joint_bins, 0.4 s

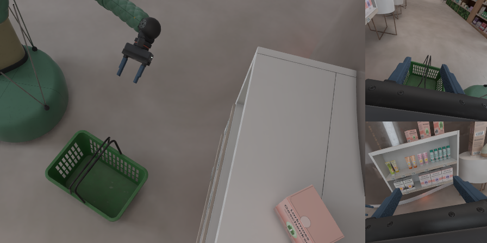R joints 47 67 -38 138 41 -35 -137, 674 -201 1097, 78 62 -11, 62 -78 2, 110. L joints -15 31 27 121 -86 75 -58, 557 431 754, 52 -77 -38, -84 -54 -5, 63. Torso joints 551. Camera 1340 109 2193, -32 26 -91, 51 86 6

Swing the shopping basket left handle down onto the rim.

128 128 128 128 128 128 128 255 126 122 105 111 106 124 109 123 128
